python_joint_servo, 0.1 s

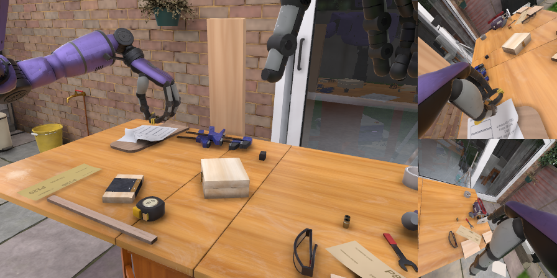R joints 96 11 -66 109 59 -113 84, 663 33 435, 1 0 -100, 100 0 1, 168, tips 26 -19 216, 37 182 218, 7 183 219, -22 184 213, -49 181 180. L joints -12 62 42 81 90 -85 -51, 524 937 134, 0 -3 -100, -88 47 -1, 51, tips 26 -40 218, 37 -116 219, 7 -117 220, -22 -120 213, -48 -115 191. Torso joints 428. Camera 345 -361 483, 28 90 -33, 95 -30 1
right.servo_j([1.676, 0.197, -1.157, 1.902, 1.038, -1.977, 1.463])
right.gripper.move(0.168)
right.move_thumb(0.026, -0.019, 0.216)
right.move_index(0.037, 0.182, 0.218)
right.move_middle(0.007, 0.183, 0.219)
right.move_ring(-0.022, 0.184, 0.213)
right.move_little(-0.049, 0.181, 0.180)
left.servo_j([-0.206, 1.090, 0.727, 1.420, 1.572, -1.485, -0.892])
left.gripper.move(0.051)
left.move_thumb(0.026, -0.040, 0.218)
left.move_index(0.037, -0.116, 0.219)
left.move_middle(0.007, -0.117, 0.220)
left.move_ring(-0.022, -0.120, 0.213)
left.move_little(-0.048, -0.115, 0.191)
torso.move(0.428)

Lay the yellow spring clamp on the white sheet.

right.servo_j([1.676, 0.195, -1.158, 1.899, 1.038, -1.977, 1.461])
right.move_thumb(0.026, -0.018, 0.216)
left.servo_j([-0.185, 1.113, 0.709, 1.320, 1.538, -1.434, -0.914])
left.gripper.move(0.036)
left.move_thumb(0.026, -0.058, 0.214)
left.move_index(0.036, -0.105, 0.217)
left.move_middle(0.007, -0.112, 0.218)
left.move_ring(-0.021, -0.118, 0.212)
left.move_little(-0.048, -0.116, 0.191)
torso.move(0.429)
